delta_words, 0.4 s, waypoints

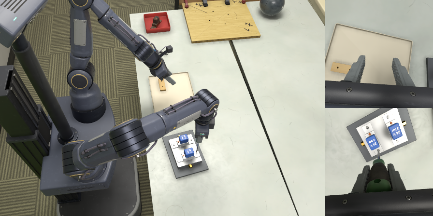R 143 1020 591, 0 100 0, 7 0 100, 32. L 37 1054 922, 54 84 8, 26 -8 -96, 51. Base. Camera 1220, 0 82 58, 100 0 0

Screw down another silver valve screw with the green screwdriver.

R left 1 up 1 near 1 ccw 49 close 31 L right 0 B500500500
